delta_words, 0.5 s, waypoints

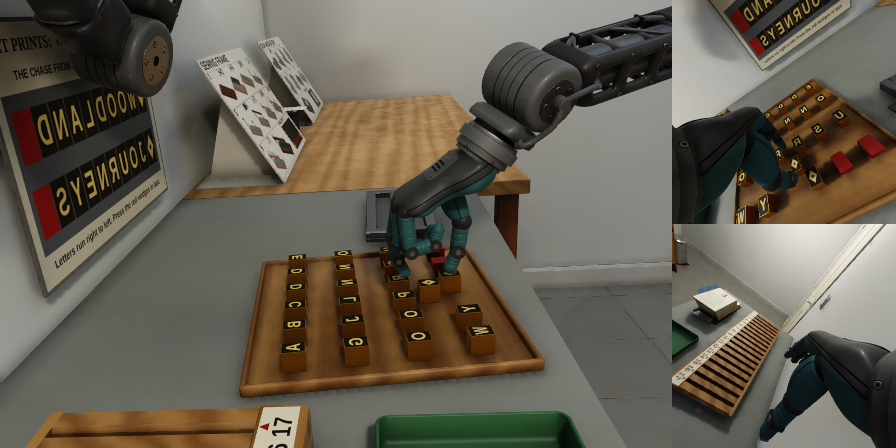R -266 -4 377, 0 100 0, -5 0 -100, 96, tips 15 -12 123, 21 106 124, 4 106 125, -13 107 122. L 84 279 592, 0 100 1, 100 0 5, 23, tips 15 -21 124, 15 -73 126, 7 -43 74, -10 -40 66. Camera 1213, -3 35 94, 100 8 0

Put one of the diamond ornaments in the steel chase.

R right 0 L left 1 down 24 away 3 tipaway 0 close 12t500492501i499511500m500500500r500500500
